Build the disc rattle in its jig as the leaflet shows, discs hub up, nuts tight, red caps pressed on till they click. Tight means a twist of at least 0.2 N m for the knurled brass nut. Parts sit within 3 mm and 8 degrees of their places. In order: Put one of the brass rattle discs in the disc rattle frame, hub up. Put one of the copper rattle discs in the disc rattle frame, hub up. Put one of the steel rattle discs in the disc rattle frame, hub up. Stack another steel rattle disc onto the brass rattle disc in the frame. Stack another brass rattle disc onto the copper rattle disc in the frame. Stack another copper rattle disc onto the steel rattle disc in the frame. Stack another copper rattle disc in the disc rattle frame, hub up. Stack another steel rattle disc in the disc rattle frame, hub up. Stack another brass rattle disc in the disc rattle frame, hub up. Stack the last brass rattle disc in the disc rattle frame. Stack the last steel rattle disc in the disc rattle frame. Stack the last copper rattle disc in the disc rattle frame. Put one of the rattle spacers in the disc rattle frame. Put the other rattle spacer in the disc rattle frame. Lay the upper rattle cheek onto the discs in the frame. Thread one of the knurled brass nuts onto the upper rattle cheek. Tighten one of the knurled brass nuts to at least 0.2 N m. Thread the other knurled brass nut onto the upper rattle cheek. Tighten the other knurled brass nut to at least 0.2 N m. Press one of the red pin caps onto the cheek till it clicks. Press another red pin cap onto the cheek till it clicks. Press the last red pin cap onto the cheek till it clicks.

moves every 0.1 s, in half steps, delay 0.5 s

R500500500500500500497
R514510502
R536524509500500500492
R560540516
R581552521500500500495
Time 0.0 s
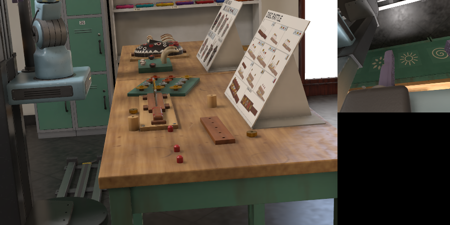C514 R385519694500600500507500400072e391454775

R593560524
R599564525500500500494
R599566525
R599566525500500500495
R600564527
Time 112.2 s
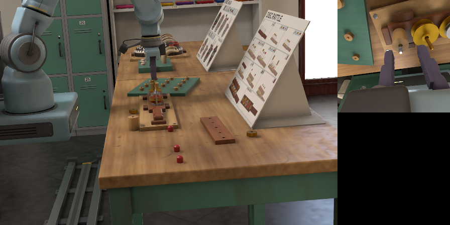C514 R483582692500600500507500400034e435465687

R483506380
R482506378
R482506378
R482506382
R484508384498502501503
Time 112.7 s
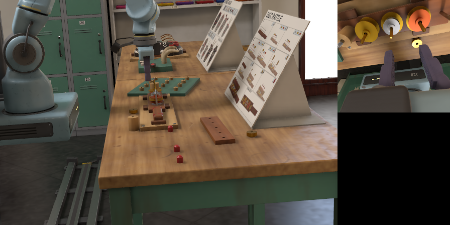C514 R480580665501600500507500400037e433462674

R486508390
R487512406
R490518438
R495524469
R499516488
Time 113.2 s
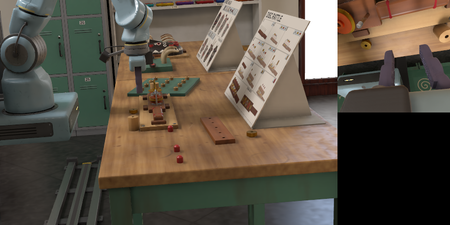C514 R475581633500600500507500400037e435462657

R500506497
hold
hold
R496522501
R493542500
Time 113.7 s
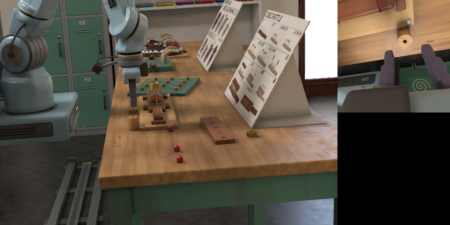C514 R473586615500600500506500400040e439466645

R494546499
R496536498500498500492
R498524494
R503512493
R502504496
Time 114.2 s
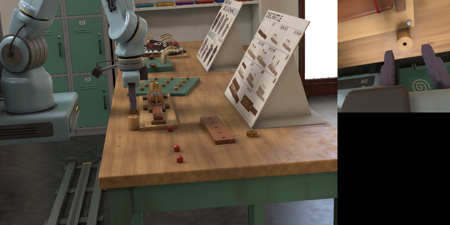C514 R472591615500600500506500400040e442469642

R499502498
R499500498500502500468
R500500500
hold
hold
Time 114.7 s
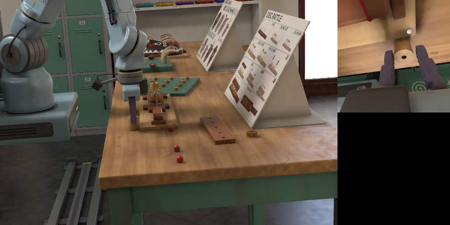C514 R472596614500600500507500400032e446472638

hold
hold
R501486504e493492515
R504472512e487484526
R512462531e483478542
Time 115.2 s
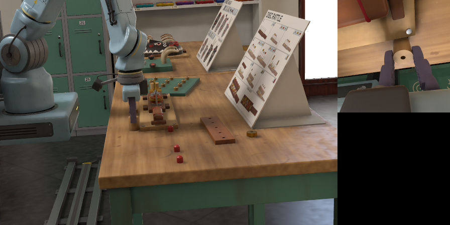C514 R472597613500600500506500400026e446472638

R523456550e481474556
R531450571e477474568
R535446583e474474570
R538446588e473476566
R540450587e475482557
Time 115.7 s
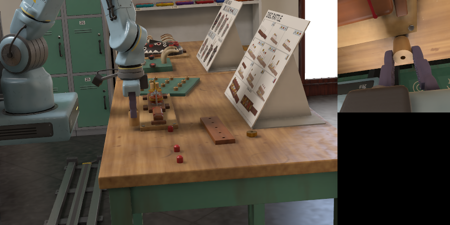C514 R473591617500600500506500400026e443469644

R536462578
R528476566
R519496543
R511512522
R506512508
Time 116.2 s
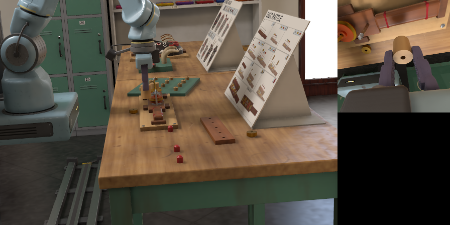C514 R482577638500600500506500400026e437463661

hold
hold
hold
R497506500
R496512501
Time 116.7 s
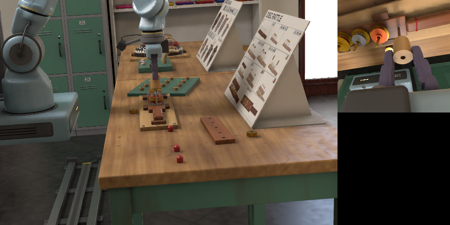C514 R487576649500600500506500400026e437463666

R498514501
R500510500
R500506500
hold
hold
hold
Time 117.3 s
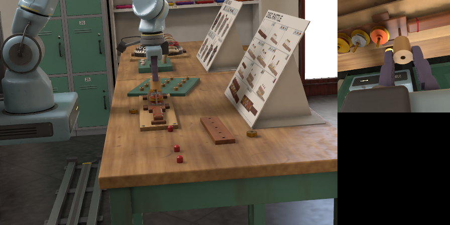C514 R486577649500600500506500400026e438463666

R499520498
R500540500
R502548499
R500544500
R500534500
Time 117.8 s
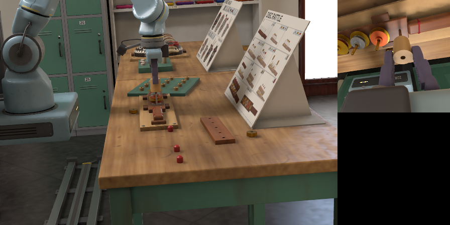C514 R486579649500600500506500400026e439464666

R500522500
R500510500
hold
R500500500
hold
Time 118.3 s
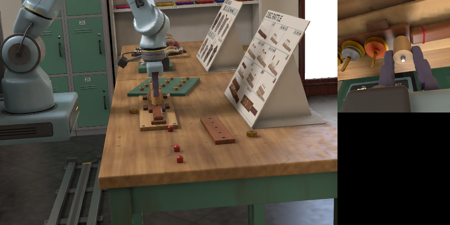C514 R486590649500600500506500400026e447469665

R500500500500500500510
R500500500500500500508
hold
hold
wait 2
R500476503
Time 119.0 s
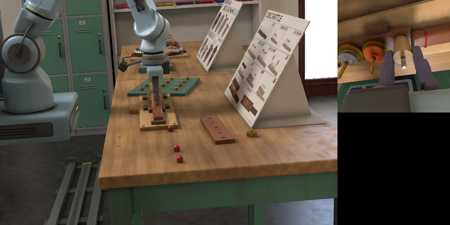C514 R486591649500600500506500400030e448469664

R501454504500504500500
R507444495499516498500
R519448482500530500505
R535462460502548499500
R553478440500560500510
R567498425501564502500
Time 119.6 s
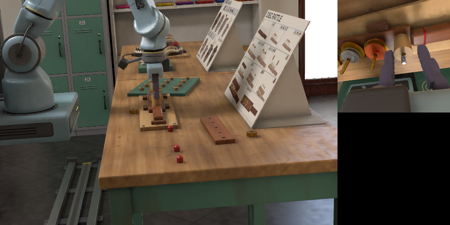C514 R486586649500600500505500400034e444467666

R572510419500562500516
R576518414500560500500
R576520417500558500520e574562479
R575520415500558500500e571568476
R575520415499558498506e568572468
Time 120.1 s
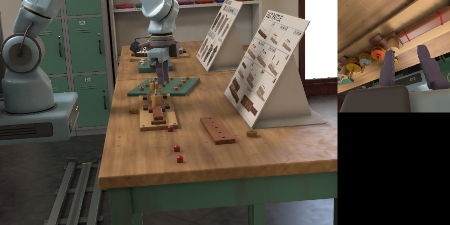C514 R497578637500600500461500408034e447469665

R575522415499560498500e565578464
R574526418500564497503e563586460
R564530428500556497500
R553534440500544500500
R533534464500528500500
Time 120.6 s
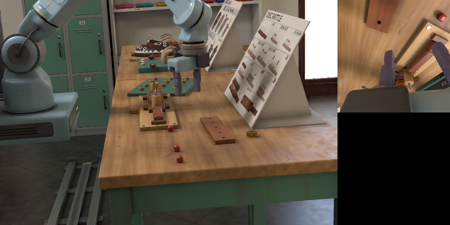C514 R518583614500600500418500443061e467486658

R516534484499516498500
R504520495
hold
hold
hold
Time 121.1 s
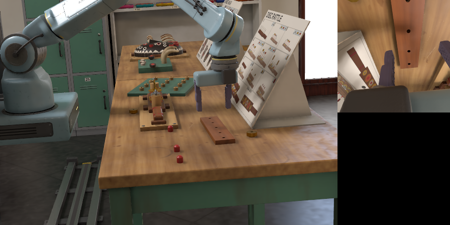C514 R533591597499600500401499486064e480507648

R496520501
R493536500
R493540500
R493532500500500500488
R490520500
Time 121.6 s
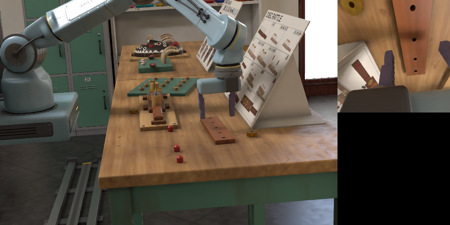C514 R534594596500600500401500489064e480509648

R490510500
R494504499
hold
hold
R500500500500500500460
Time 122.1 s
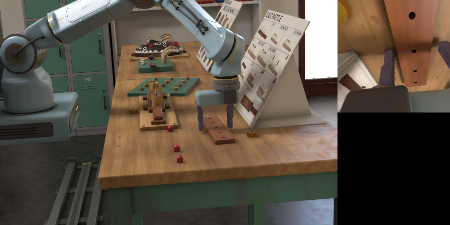C514 R532602596500600500401500488054e482512647

R500500500500500500460
R500500500500500500460
R500500500500500500490
R500500500500500500490
R500500500500500500490
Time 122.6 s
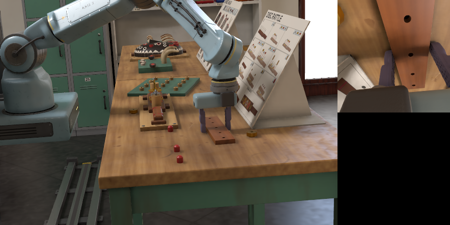C514 R531603596500600500401500488049e482512647

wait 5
R498478501
R495456506
R484438526
R469438549500502500500
R452446574
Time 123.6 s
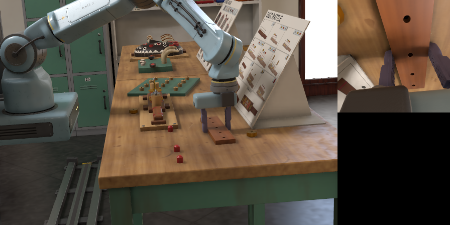C514 R531603596500600500401500488047e482512647

R441458589501502502500
R437468601501502502500
R432474605e446438580
R432478605
R432480605501502502500
